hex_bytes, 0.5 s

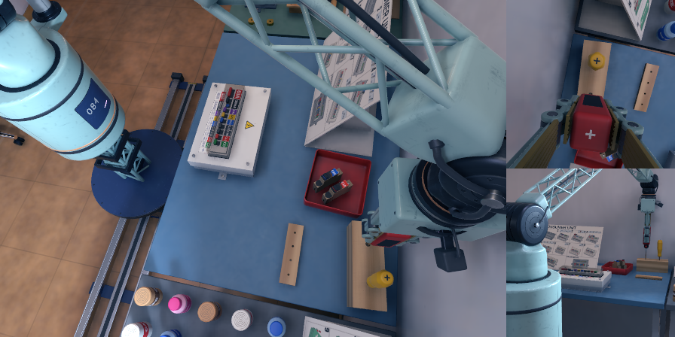R 194 588 118, 0 100 0, -99 0 13, 41. Camera 794, -9 91 41, 100 10 0

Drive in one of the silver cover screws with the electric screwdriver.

800802636800800800D0D
